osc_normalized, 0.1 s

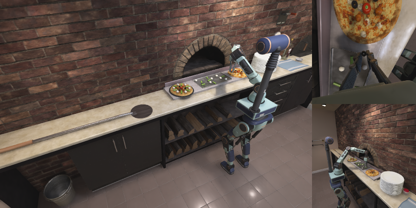R 530 -139 89, -1 0 -100, -86 -51 1, 18. Base. Camera -863 1353 1030, 75 -28 -60, -38 -92 -5

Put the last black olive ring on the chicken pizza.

[0.010, -0.145, -0.009, 0.000, 0.000, 0.000, 0.77, 0.000, 0.000, 0.000]
